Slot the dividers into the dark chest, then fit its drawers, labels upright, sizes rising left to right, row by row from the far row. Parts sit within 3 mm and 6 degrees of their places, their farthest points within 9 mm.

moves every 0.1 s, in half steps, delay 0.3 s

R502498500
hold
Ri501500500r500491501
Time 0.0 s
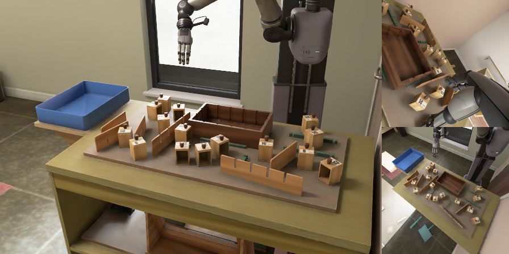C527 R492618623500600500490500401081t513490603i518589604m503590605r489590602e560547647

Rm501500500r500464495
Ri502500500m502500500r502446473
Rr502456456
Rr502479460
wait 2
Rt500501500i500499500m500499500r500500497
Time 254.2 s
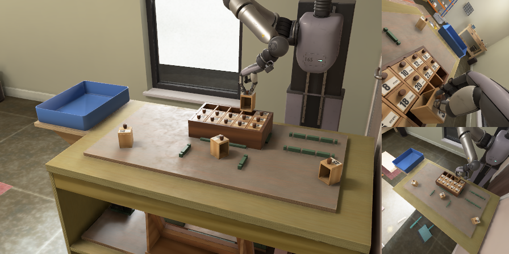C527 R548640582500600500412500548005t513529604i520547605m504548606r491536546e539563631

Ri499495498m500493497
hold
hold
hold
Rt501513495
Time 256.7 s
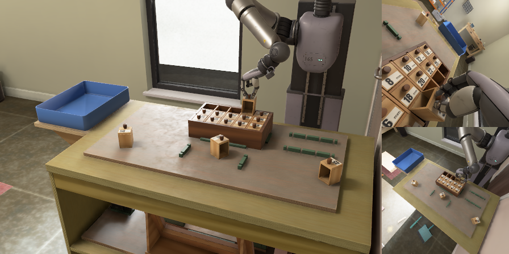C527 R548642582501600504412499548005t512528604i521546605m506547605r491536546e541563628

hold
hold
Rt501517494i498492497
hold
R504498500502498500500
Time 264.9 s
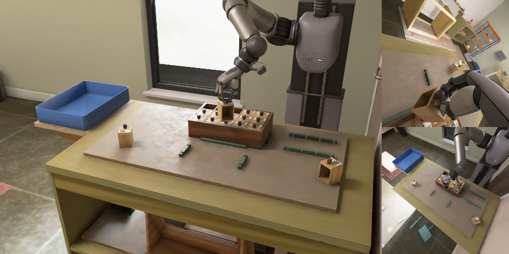C527 R527633559500600499400500500006t513529604i519548605m505548605r492536548e538565631

R532524604502560502500e484504533
R524534577502544500500
R517540547502528500500
R509534524
R505522510500506500500
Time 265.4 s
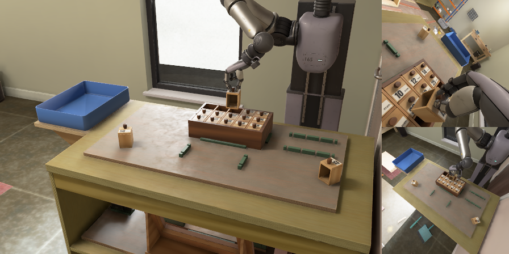C527 R534635583500600499412500547006t513529604i519548605m505548605r492536548e535563639

Rt500517494r500501499
hold
hold
hold
R504502496504498498500
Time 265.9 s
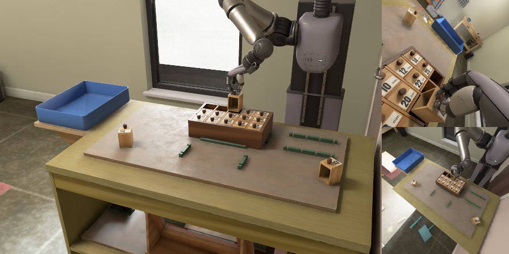C527 R536641588500600500416500554006t512529604i519548605m505548605r492536547e535564639

R506504494504494496500
R506506494504494496500
R504506498
R502508500
R502508500
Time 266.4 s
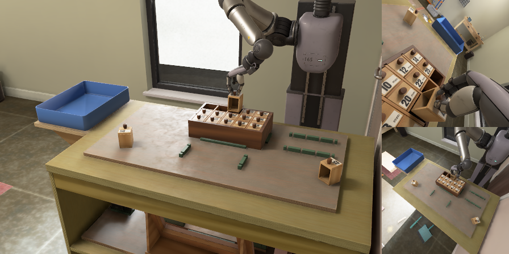C527 R536641587501600501415500553006t512529604i519548605m505548605r492537547e535565638

R502508500
hold
hold
Ri499492497
hold
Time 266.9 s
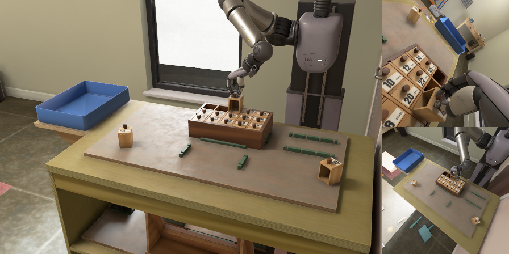C527 R536643587502600502415501552006t512529604i519548605m505548605r492537547e535565637

hold
R502508500
R502518500500502500500
R502534500
R502546500e493522480
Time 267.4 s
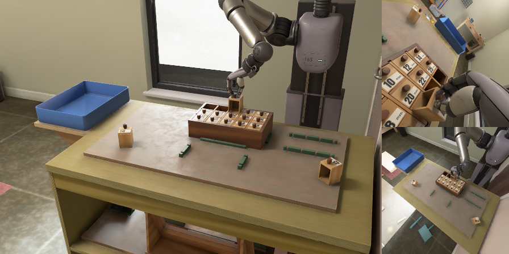C527 R536643587502600502415501552006t512529604i520548605m505548605r492537547e535565637

R502556500e493528476
R502560502
R502554502
R502540502
R502524500
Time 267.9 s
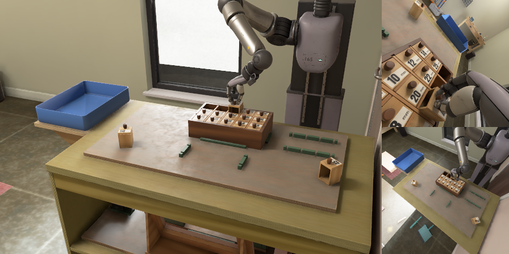C527 R536653587502600502415501553006t512529604i520548605m505548605r492537547e534569633

hold
hold
hold
R502500500t501513495i499495498m500494497
Rt500504498i500498499m500498499
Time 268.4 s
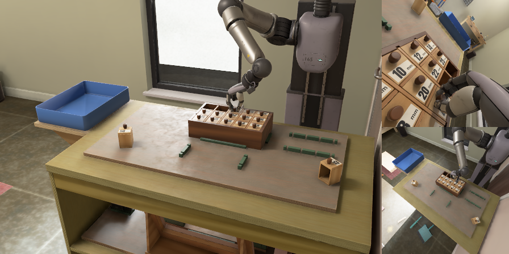C527 R536658587502600502415501553006t512530604i520548605m505548605r492537547e534571631

R504498500t500499500i500501500m500501500
R504494500t500498500i500502500m500502500
R504480500t500497500i500504500m500503500
R506464496500498500500t500496500i500504500m500504500
R517448479500486500500t500495500i500505500m500506500r500499504
R532444456502472500500r500497505e520478491
R552454425500452500500t501498500i500503500r500498505e532482466
R569470402500438500500r500499505e541490446
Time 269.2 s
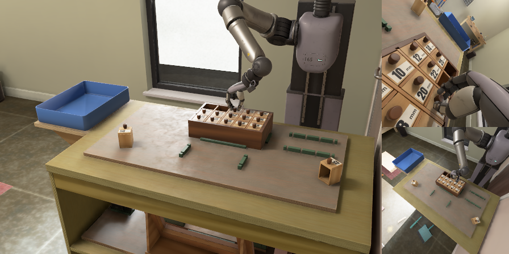C527 R536655587502600502415501553014t512525604i520552605m505552605r492537547e534569632

R578486387500428500500e548494433
R583494381500424500500r500500503e550502431
R585498379498422500500e550506435
R585500379498420500500e549512439
R585500379498420500500e547514443
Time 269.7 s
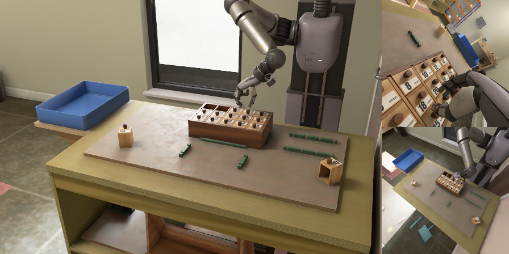C527 R547648570501600503402501519021t513523604i520556605m505556605r492534554e543567622

R583500379498420500500e543520447
R583500379498422498500e541524450
R583500379498422498500e541528452
R583500379498422498500e541534454
R583498379498420498500e541540454
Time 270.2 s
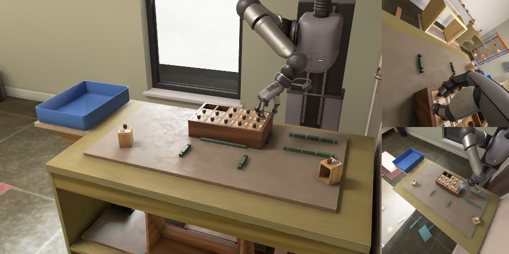C527 R564648546500600503407501464021t513523604i520556605m505556605r492534555e552570610

R583498379498420498500e541548454
R583498379498420498500e545556453
R583500379496422498500e551568451
R581502381496424498500
R574508392496430498500
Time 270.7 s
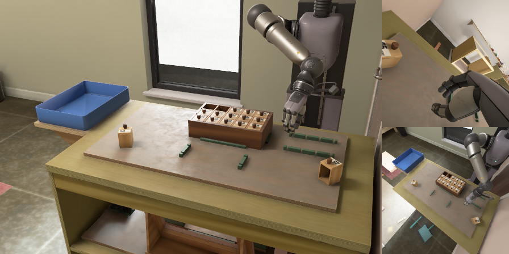C527 R580648521499600502439502421021t513523604i520556605m505556605r492534555e561578600

R563514406498438498500
R546522433498454498500
R530526456498470498500
R513520479
R506510492
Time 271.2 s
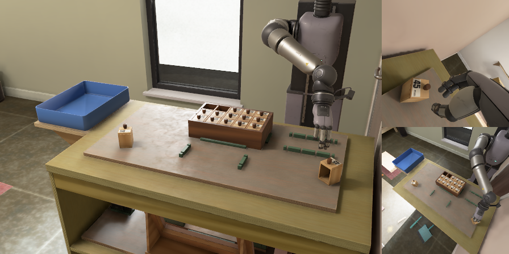C527 R595649499500600501484501401021t513523604i520556605m505556605r492534555e576595591

hold
hold
hold
R498506504
R498512504
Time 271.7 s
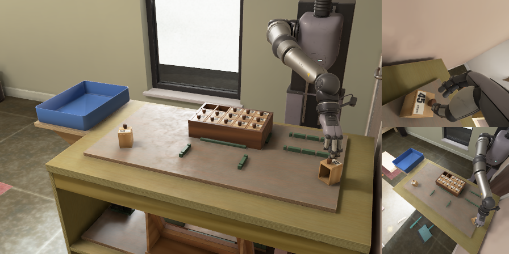C527 R597652495500600500494500400021t513523604i520556605m505556605r492534555e580599590

R496524504
R498532504
R500532504
R500528502t500503500i500497500m501496500
R502518502t500504500i500496500m501495500
R500510502m500495500
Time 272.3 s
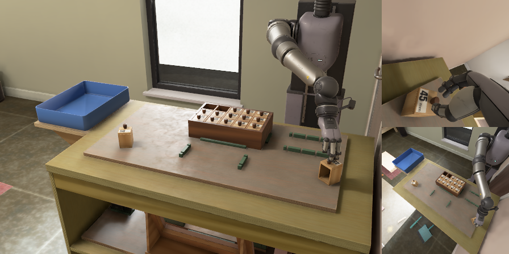C527 R597657495500600500494500400021t513523604i520556605m505556605r492534555e579601590

Rt500503500i500496500m500495500
Rt500503500i500496500m500495500
Rt500503500i500496500m500495500
Rt500504500i500496500m500499500
Rt500499500i500496500m500501500
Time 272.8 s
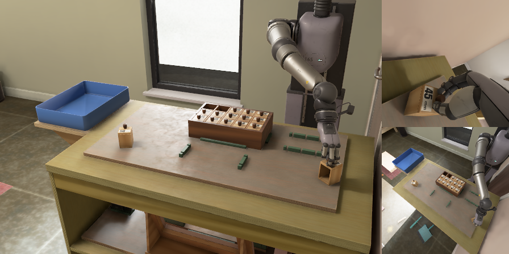C527 R597659495500600500494500400012t513526604i520551605m505550605r492534555e580602590

hold
Rt500507498i499498499m500495498
Rt501515496i498495498m499492497r500500497
R502494502t502520493i498493497m499491496
R502480502
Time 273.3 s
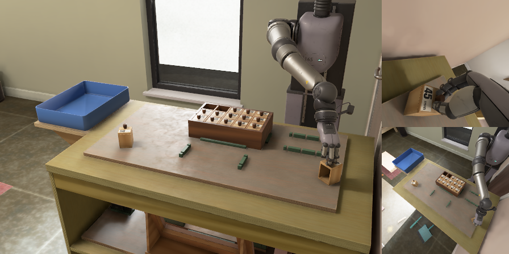C527 R597659495500600500494500400009t513526604i521547605m506549605r492534555e580602590

R502454500i498492497r500500498
R500420500m500491496r500500498
R495394510498498500500t502516494r500500498e470444508
R485376523498496502500
R467386546500490500500t501516494i498491496r500500498
